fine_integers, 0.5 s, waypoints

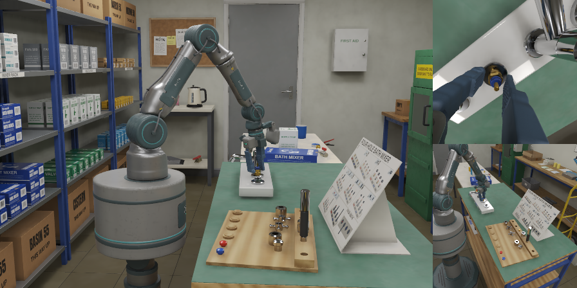R 462 286 82, 15 10 -98, 78 60 18, 39. Base. Camera 395 -1672 528, -6 98 -17, 100 6 0
46195,28630,8225,13369,27347,2413,3916,0,0,0

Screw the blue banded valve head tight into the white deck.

44712,29269,8225,-1655,31302,2794,3916,11,-7,-5
